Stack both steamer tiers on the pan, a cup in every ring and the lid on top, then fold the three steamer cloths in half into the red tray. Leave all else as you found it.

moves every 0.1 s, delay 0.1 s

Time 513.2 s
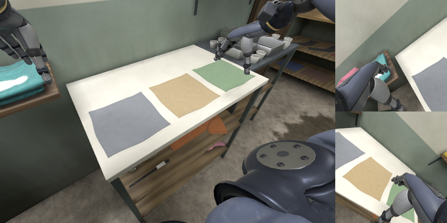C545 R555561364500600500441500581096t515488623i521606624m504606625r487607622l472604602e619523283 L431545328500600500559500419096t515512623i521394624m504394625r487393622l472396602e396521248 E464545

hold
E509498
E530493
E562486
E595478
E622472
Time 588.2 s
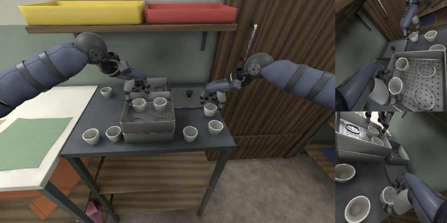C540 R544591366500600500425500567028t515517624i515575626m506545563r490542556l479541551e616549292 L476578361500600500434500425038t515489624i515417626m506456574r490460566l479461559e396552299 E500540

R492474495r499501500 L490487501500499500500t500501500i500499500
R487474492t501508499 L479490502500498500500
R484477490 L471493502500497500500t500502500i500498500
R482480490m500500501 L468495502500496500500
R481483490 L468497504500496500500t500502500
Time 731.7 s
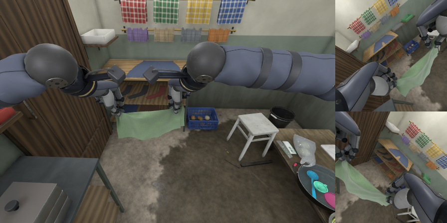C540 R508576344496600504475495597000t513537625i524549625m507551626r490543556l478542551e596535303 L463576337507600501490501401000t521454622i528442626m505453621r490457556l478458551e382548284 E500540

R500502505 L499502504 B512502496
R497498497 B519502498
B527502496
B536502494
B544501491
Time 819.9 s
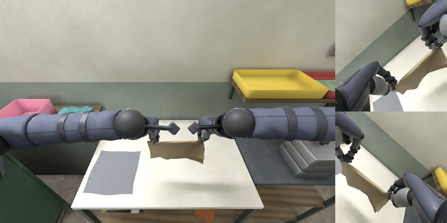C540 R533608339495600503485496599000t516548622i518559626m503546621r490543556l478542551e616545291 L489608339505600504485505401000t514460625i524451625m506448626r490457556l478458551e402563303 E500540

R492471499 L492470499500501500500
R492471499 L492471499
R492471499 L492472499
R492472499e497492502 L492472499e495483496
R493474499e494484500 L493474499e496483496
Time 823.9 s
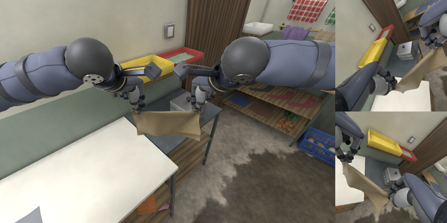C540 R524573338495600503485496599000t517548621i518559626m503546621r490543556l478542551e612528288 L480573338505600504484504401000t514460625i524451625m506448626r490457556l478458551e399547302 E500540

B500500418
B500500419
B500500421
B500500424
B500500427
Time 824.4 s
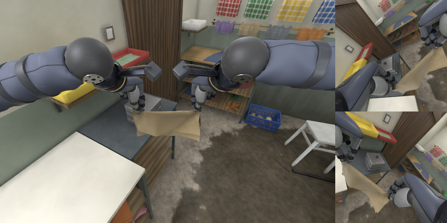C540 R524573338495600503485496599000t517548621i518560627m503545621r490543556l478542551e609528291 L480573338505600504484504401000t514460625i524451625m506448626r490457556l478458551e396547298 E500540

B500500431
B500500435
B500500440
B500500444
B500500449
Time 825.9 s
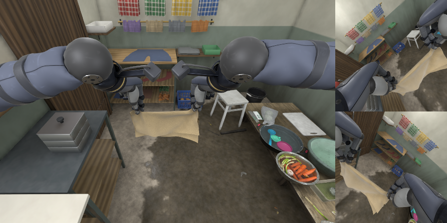C540 R524573338495600503485496599000t518548621i517560627m503545621r490543556l478542551e609528292 L480573338505600504484504401000t513460625i524451625m506448626r490457556l478458551e396547298 E500540

hold
hold
hold
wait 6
Rt501519490i503480492m502497498
Rt500515492i503482493m502499499
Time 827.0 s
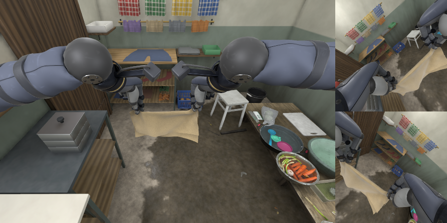C540 R524573338495600503485496599000t518548622i519560627m504545621r490543556l478542551e609528292 L480573338505600504484504401000t513460625i524451625m506448626r490457556l478458551e396547298 E500540

Rt499513494i502483494m502499500
Rt497511495i499485495m501499500
Rt497510496m500499500
Rt496509496i498486495m500500499
hold
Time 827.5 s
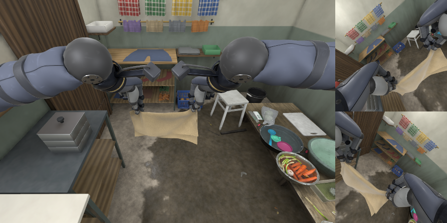C540 R524573338495600503485496599000t521547622i524559627m506547622r490543556l478542551e609528292 L480573338505600504484504401000t513460625i524451625m506448626r490457556l478458551e396547298 E500540

Rt496509497
hold
Rt496508497m500500501
Ri498487496
hold
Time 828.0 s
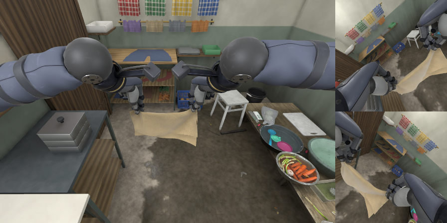C540 R524573338495600503485496599000t521547622i525559627m506547622r490543556l478542551e609528292 L480573338505600504484504401000t513460625i524451625m506448626r490457556l478458551e396547298 E500540

hold
hold
hold
hold
hold
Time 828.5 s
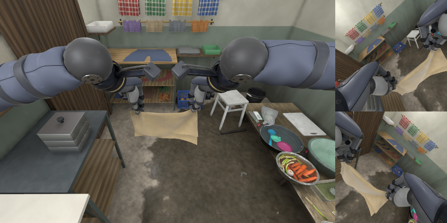C540 R524573338495600503485496599000t521547623i525559627m506547622r490543556l478542551e609528292 L480573338505600504484504401000t513460625i524451625m506448626r490457556l478458551e396547298 E500540

hold
hold
hold
hold
hold
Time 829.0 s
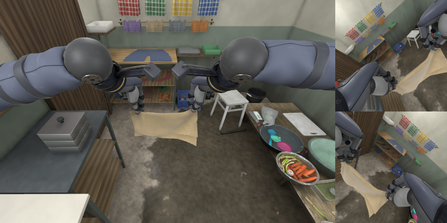C540 R524573338495600503485496599000t521547623i525559627m506547622r490543556l478542551e609528292 L480573338505600504484504401000t513460625i524451625m506448626r490457556l478458551e396547298 E500540

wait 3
B501500500
B505500500
B513500501
B522500502
B530500503
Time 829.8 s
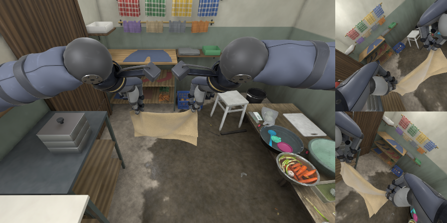C540 R524572338495600504485496599000t521547623i525559627m506547622r490543556l478542551e609528295 L480573338505600504484505401000t513460625i524451625m506448626r490457556l478458551e396547301 E500540

B537500504
B544500505
B550500506
B555500507
B559501508
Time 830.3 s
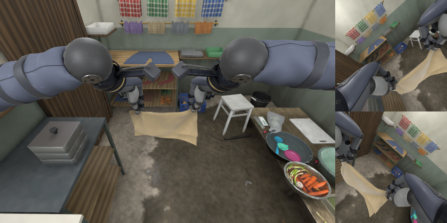C540 R524573338495600503485496599000t521547623i525559627m506547622r490543556l478542551e609528296 L480573338505600504484505401000t513460625i524451625m506448626r490457556l478458551e395547301 E500540

B563501508
B566500506
B567500505
B568501508
B567501508
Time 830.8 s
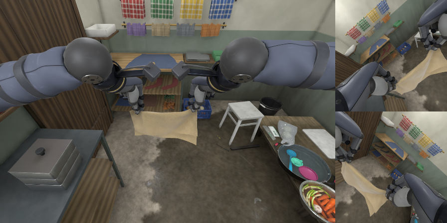C540 R524573338495600503485496599000t521547623i525559627m506547622r490543556l478542551e608528296 L480573338505600504484504401000t513460625i524451625m506448626r490457556l478458551e395547301 E500540

B565500506
B563500506
B560501507
B555501507
B549500504
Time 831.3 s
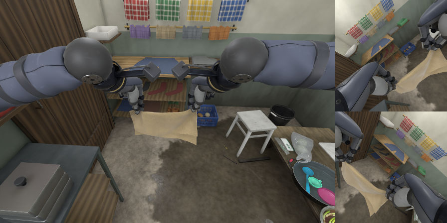C540 R524573338495600503485496599000t521547623i525559627m506547622r490543556l478542551e609528294 L480573338505600504484504401000t513460625i524451625m506448626r490457556l478458551e395547300 E500540

B543500503
B537500504
B530500504
B521500503
B513500502
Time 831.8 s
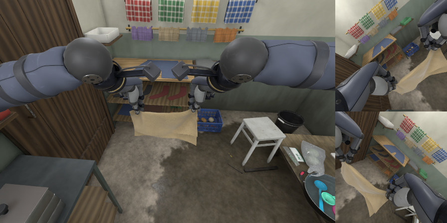C540 R524573338495600503485496599000t521547623i525559627m506547622r490543556l478542551e609528291 L480573338505600503484504401000t513460625i524451625m506448626r490457556l478458551e396547297 E500540

B506500501
B506500502
B512500506
B522500510
B531501515
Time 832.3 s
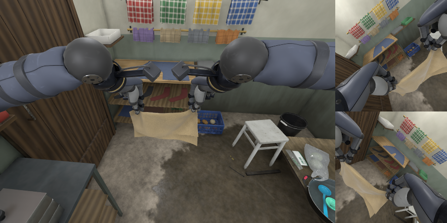C540 R524572339495600504485495599000t521547623i525559627m506547622r490543556l478542551e608528296 L480573338505600504484505401000t513460625i524451625m506448626r490457556l478458551e395547301 E500540

B540501519
B547501521
R499500501 B553501523
B558501527
L499500500 B562502529
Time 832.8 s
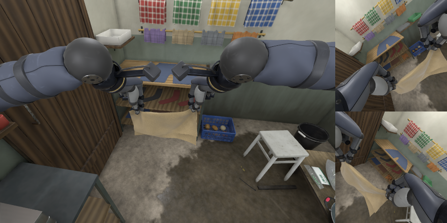C540 R524573338495600503485496599000t521547623i525559627m506547622r490543556l478542551e608528297 L480573338505600504484505401000t513460625i524451625m506448626r490457556l478458551e395547301 E500540

R499501502 B565502531
R498501502 B566502530
B566502529
B564502529
B561502528
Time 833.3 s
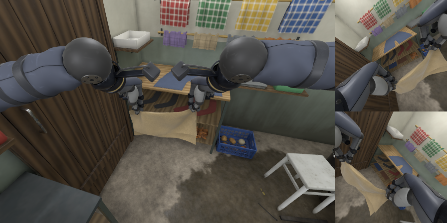C540 R523573338495600503485496599000t521547623i526559627m506547622r490543556l478542551e608528296 L480573338505600504484504401000t513460625i524451625m506448626r490457556l478458551e395547300 E500540

B557502526
B552501523
B545501520
B538501518
L501499497 B530501513
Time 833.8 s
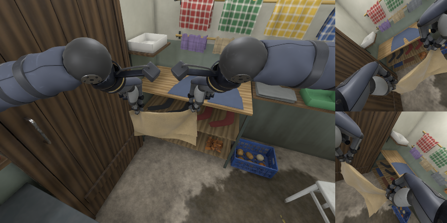C540 R523573338495600503485496599000t521547623i526558627m506547622r490543556l478542551e608528293 L480573338505600503484504401000t513460625i524451625m506448626r490457556l478458551e395547298 E500540

B520500508
B511500504
B504500504
B500500509
B499500517
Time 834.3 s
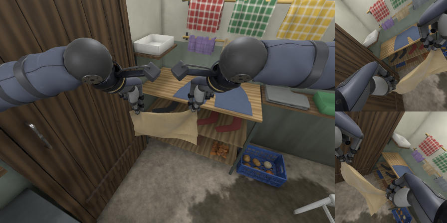C540 R523573338495600503485496599000t521547623i526558627m506547622r490543556l478542551e608528292 L480573338505600504484504401000t513460625i524451625m506448626r490457556l478458551e395547298 E500540

B499500526
B500500534
L498500501 B500500542
R499500500 B500500548
L499499499 B500500555
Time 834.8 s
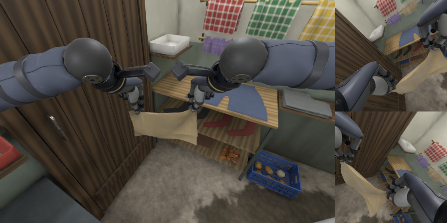C540 R523573338495600503485496599000t521547623i526558627m506547622r490543556l478542551e607528294 L480573338505600504484504401000t513460625i524451625m506448626r490457556l478458551e394547295 E500540

R499499499 B500500561
B500500566
B500500570
R499500500 L499500500 B500500575
L499500499 B500500578
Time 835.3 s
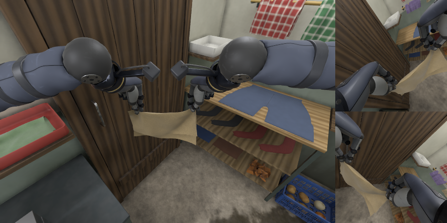C540 R523573338495600503485496599000t521547622i526558627m506547622r490543556l478542551e606528295 L479573338505600504484504401000t514460625i524451625m506448626r490457556l478458551e393547294 E500540

B500500579
B500500580
B500500581
B499500581
B499500579
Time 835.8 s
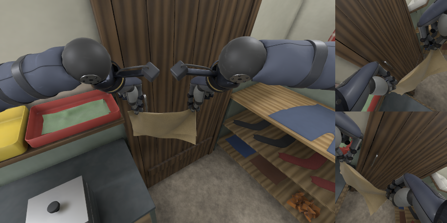C540 R523573338495600503485496599000t520547622i526558627m506547622r490543556l478542551e606528295 L479573338505600504484504401000t514460625i524451625m506448626r490457556l478458551e393547294 E500540

Rt496508497 B500501576
B500500572
B500500568
Ri496487496m500499500 B500500563
B500500557
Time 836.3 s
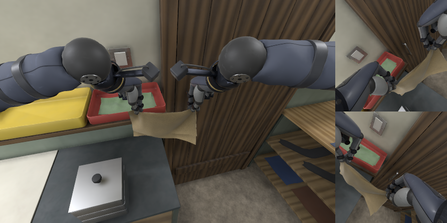C540 R523573338495600503485496599000t520547623i526558627m506547622r490543556l478542551e609528292 L479573338505600504484504401000t514460625i524451625m506448626r490457556l478458551e395547297 E500540

B500500550
R501500499t497509496i497487495 B500500543
L502500500 B500500535
R502500500 B500500527
B500500519
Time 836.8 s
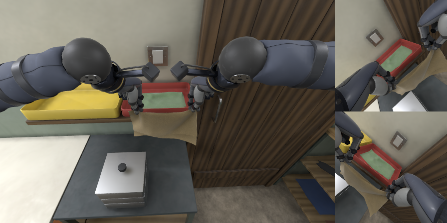C540 R523573338495600503485496599000t520547623i526558627m506546623r490543556l478542551e609528292 L480573338505600504484505401000t514460625i524451625m506448626r490457556l478458551e396547298 E500540

B500500510
R501500499 L501499500
hold
hold
hold
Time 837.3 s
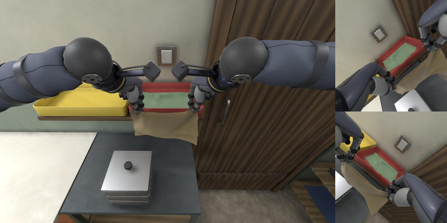C540 R524573338495600503485496599000t520547623i526558627m506546623r490543556l478542551e609528292 L480573338505600504484504401000t514460625i524451625m506448626r490457556l478458551e396547298 E500540

hold
hold
R500498502 L500498502
R500497505 L500497505
R500496507 L500496507
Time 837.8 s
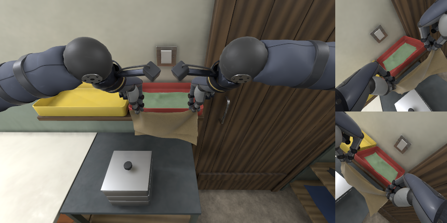C540 R524572339495600503485496599000t520547623i526558627m506546623r490543556l478542551e609528292 L480572339505600504484504401000t514460625i524451625m506448626r490457556l478458551e396547298 E500540

R500495509 L499495509
R500494510 L499494511
R501493512 L499493512
R501493513 L499493512
R500493513 L500493513
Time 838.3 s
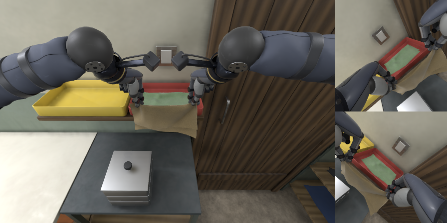C540 R524569344495600503485496599000t520547623i526558627m506546623r490543556l478542551e607528293 L479569345505600503484504401000t514460625i524451625m506448626r490457556l478458551e398546299 E500540

R500494513 L500494514
R500495514 L499494514
R500495514 L499495514
R500495514 L500495514
R501496514 L500496514
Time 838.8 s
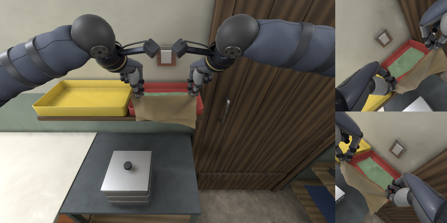C540 R524566353495600503485496599000t520547623i526558627m506546623r490543556l478542551e605528295 L479566353505600503484504401000t514460625i524451625m506448626r490457556l478458551e400545301 E500540

R501497514e495497502 L500496514
R500497514 L500496514
R500496514 L500496514
R500496514 L500497514
R500497515 L500498515
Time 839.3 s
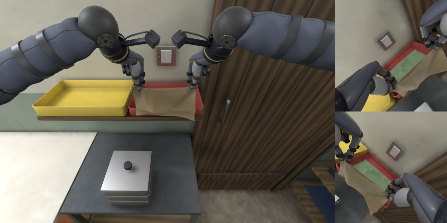C540 R524564360495600503485496599000t520547623i526558627m506546623r490543556l478542551e601527297 L479564360505600503484504401000t514460625i524451625m506448626r490457556l478458551e403544303 E500540

R500498515 L500498515
R500499515 L500499515e504498502
R500500515 L500500515e506497503
R500502514 L500502514e505501503
R500504513 L500504513e505502503
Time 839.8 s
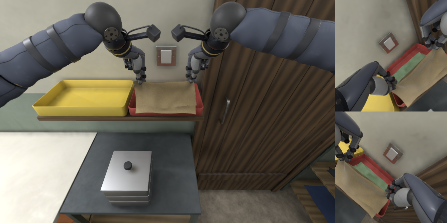C540 R524564369495600503485496599000t520547623i526558627m506546623r490543556l478542551e598528300 L479564369505600503484504401000t514460625i524451625m506448626r490457556l478458551e407544305 E500540

R500505513 L500505513
R500506513 L500505513
R500506511 L500506511
R500506509 L500506509
R500506507 L500506507
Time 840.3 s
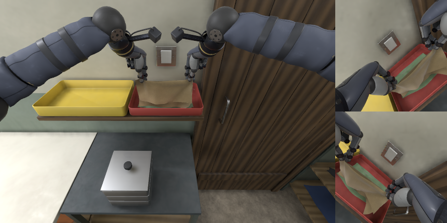C540 R524567375495600503485496599000t520547623i526558627m506546623r490543556l478542551e595531302 L479567375505600503484504401000t514460625i524451625m506448626r490457556l478458551e409546306 E500540

R500505506 L500506505
R500505504 L500506504
R500504503 L500504504
R500503502 L500503503
R500502501
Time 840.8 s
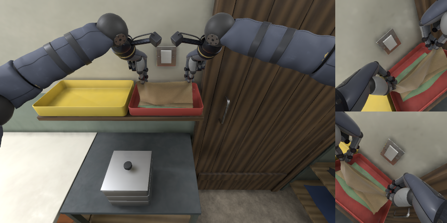C540 R524570378495600503485496599000t520547623i526558627m506546623r490543556l478542551e594532303 L479570379505600504484504401000t514460625i524451625m506448626r490457556l478458551e410547307 E500540

hold
hold
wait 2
R501500499 L500500497
R501500498 L500500495
R500501496 L500500493
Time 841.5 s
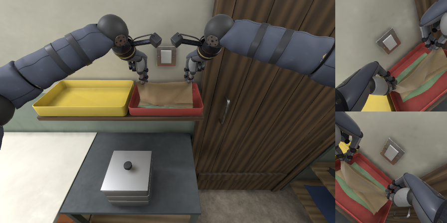C540 R524570378495600503485496599000t520547623i526558627m506546623r490543556l478542551e595532303 L479570378505600504485504401000t514460625i524451625m506448626r490457556l478458551e409547307 E500540

R500502495 L500500492
R500504495 L499500492
R500505495 L500501492
R500506496 L500502493
R500507496e503499498 L500503495
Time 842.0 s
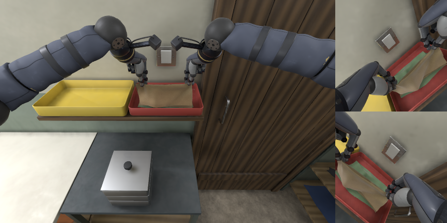C540 R524572376495600503485496599000t520547623i526558627m506546623r490543556l478542551e596533303 L479571374505600504484505401000t514460625i524451625m506448626r490457556l478458551e407548306 E500540

R500508496 L500505497
R500508497 L500506497
R500509499 L499506499
R500508500 L499506501
R500508501 L500507503
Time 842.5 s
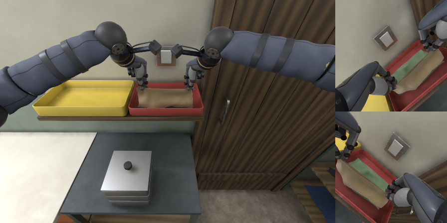C540 R524577374495600503485496599000t520547623i526558627m506546623r490543556l478542551e597534303 L479573373505600504484504401000t514460625i524451625m506448626r490457556l478458551e406549305 E500540

R500508501 L500507504
R500507501 L500506506
R500505501 L500505506
R500504502 L500505506
R500504502 L500504506
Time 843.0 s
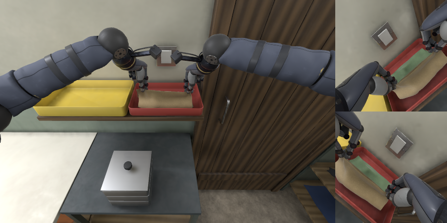C540 R524580375495600503485496599000t520547623i526558627m506546623r490543556l478542551e597536303 L479577375505600504484504401000t514460625i524451625m506448626r490457556l478458551e407551306 E500540

R500503502 L500503506
R500502502 L501503505
R500501502 L501502504
R501501501 L500501503
Le500498500
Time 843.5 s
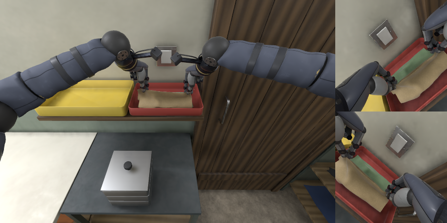C540 R524582376495600503485496599000t520547623i526558627m506546623r490543556l478542551e597537303 L479579378505600504484504401000t514460625i524451625m506448626r490457556l478458551e409552307 E500540

hold
L500500500
L500500500
hold
hold
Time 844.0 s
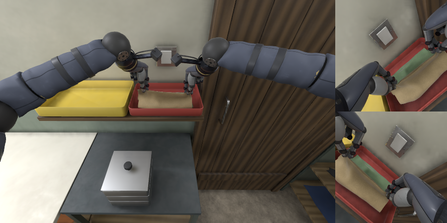C540 R524582376495600503485496599000t520547623i526558627m506546623r490543556l478542551e597537303 L479579379505600504484504401000t514460625i524451625m506448626r490457556l478458551e409552307 E500540

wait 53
R500498501 L500499502
R500496503 L500497504
R500495505 L500496506
R499495505 L500496507
R500495506 L500497507
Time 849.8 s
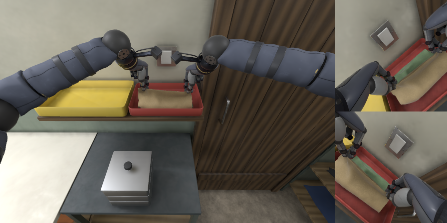C540 R524581378495600503485496599000t520547623i526558627m506546622r490543556l478542551e595537304 L479578381505600504485504401000t514460625i524451625m506448626r490457556l478458551e410551307 E500540

R500496506 L500498508
R500497507 L500499508
R500498507 L500499508
R500499506 L500500507
R500499505 L500500506
